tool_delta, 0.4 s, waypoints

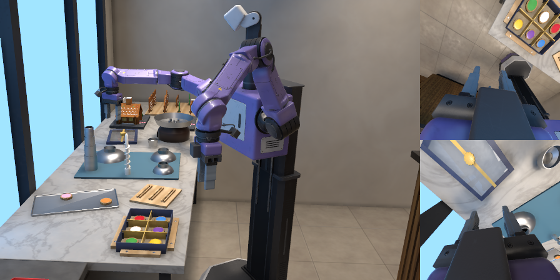R -475 571 2087, 0 100 -1, 90 -1 -44, 55. L 5 477 1092, 0 100 0, -35 0 94, 45. Base. Camera 723, 1 31 95, 100 -3 0

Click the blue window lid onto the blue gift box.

R588469560500500580500 B500500500
